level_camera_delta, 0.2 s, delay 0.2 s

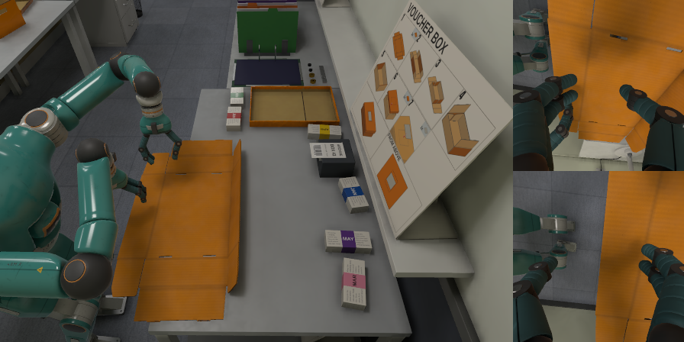R -412 795 661, -4 98 20, 99 1 15, 108, tips 0 -63 145, 12 62 146, -12 62 146. L -303 745 788, 3 98 -21, 99 1 16, 54, tips 0 36 145, 12 -35 147, -12 -35 146. Base. Camera 871, -1 72 70, 100 1 0

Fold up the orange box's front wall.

R511507489503507475471t500514500i500484500m500485500 L560515472498508500553t500527500i500473500m500473500 B500500500
